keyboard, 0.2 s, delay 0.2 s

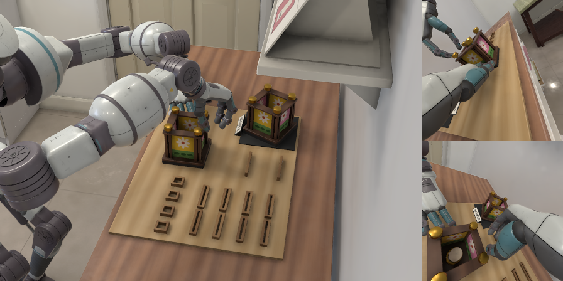R 7 972 1297, 0 100 2, 83 -1 55, 24, tips 22 37 153, 34 83 155, 9 82 154. L -73 1113 1504, 18 98 -4, -20 8 98, 36, tips 73 -128 92, 38 -177 119, 7 -190 125. Base. Camera 1114, 0 62 78, 100 0 0

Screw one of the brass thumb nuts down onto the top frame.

R> a19 s8 z4 L> x15
